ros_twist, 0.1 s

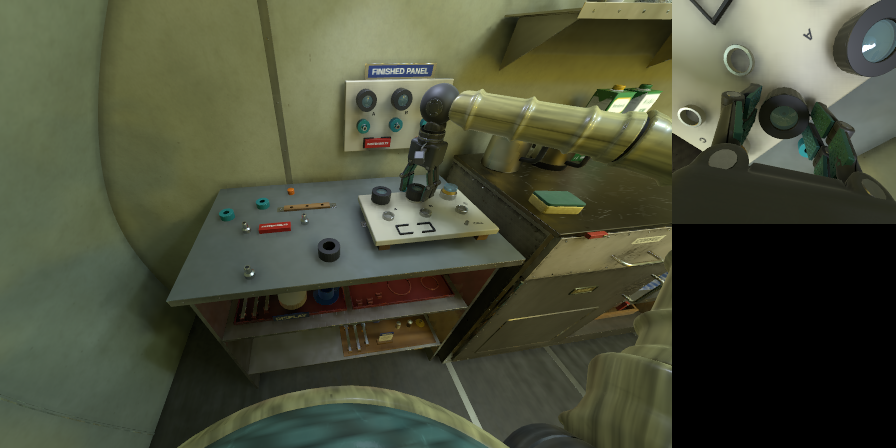R 682 -336 81, -1 0 -100, 85 52 0, 65. Base. Head -8 40. Camera 135 -13 437, 76 -11 -64, -14 -99 0

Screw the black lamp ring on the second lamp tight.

twist: {linear: {x: 0.002, y: -0.004, z: -0.001}, angular: {x: 0.00, y: 0.00, z: 1.99}}
gripper: {position: 0.065}
cmd_vel: {linear: {x: 0.000, y: 0.000}, angular: {z: 0.00}}
head: {pan: 0.00, tilt: 0.00}
